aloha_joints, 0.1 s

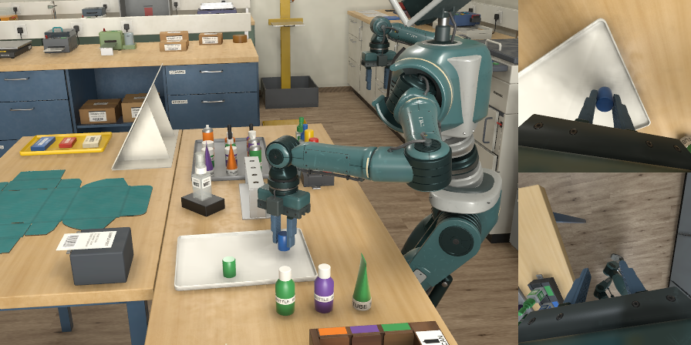R joints 134 95 -115 122 -83 108 -96, 308 -418 191, 0 0 -100, -82 -58 0, 52. L joints 114 115 -118 116 -102 88 84, 250 518 40, 1 0 -100, -99 16 -1, 27. Torso joints 392. Base. Camera -236 1572 650, 43 -83 -36, -89 -45 -2
[1.981, 2.009, -2.068, 2.027, -1.779, 1.531, 1.473, 0.24, 2.335, 1.658, -2.005, 2.132, -1.443, 1.879, -1.677, 0.47, 0.392, 0.000, 0.000, 0.000]

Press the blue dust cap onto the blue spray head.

[2.007, 1.971, -2.021, 2.116, -1.737, 1.613, 1.587, 0.00, 2.336, 1.656, -2.004, 2.129, -1.442, 1.881, -1.677, 0.47, 0.391, 0.000, 0.000, 0.000]
